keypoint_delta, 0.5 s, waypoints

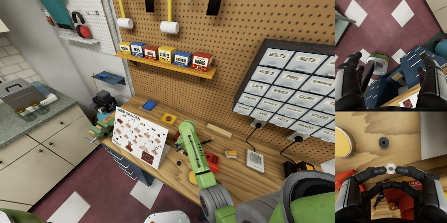R 110 724 367, 2 100 3, -73 -1 68, 16, tips 19 -16 131, 18 16 131, -18 7 131, -18 -4 131. L -677 548 -1, 0 100 0, -25 0 97, 126, tips 18 74 147, 18 -74 147, -18 -74 147, -18 74 147. Base. Head -6 44. Camera 804, 0 70 71, 100 0 0

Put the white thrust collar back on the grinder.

R507410525481500498526500490t500508497i500490495m500490495r500510494 L500500500500500501500500501 B500500500
